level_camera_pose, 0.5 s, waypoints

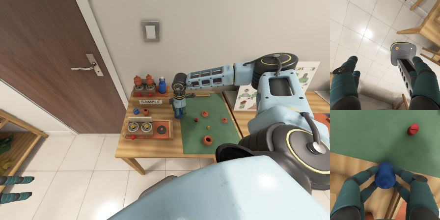R 81 541 402, 6 100 1, 25 -1 -97, 28, tips 19 -21 131, 19 23 132, -19 22 132, -19 -21 132. L -404 333 -19, 0 100 0, 88 0 47, 112, tips 19 66 131, 19 -66 131, -19 -66 131, -19 66 131. Base. Head -28 53. Camera 591, 0 80 61, 100 0 0
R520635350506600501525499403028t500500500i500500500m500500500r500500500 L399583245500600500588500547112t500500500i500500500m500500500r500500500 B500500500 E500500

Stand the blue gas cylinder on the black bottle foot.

R518623347505600501525499403012t499508497i500489496m500489496r500511496
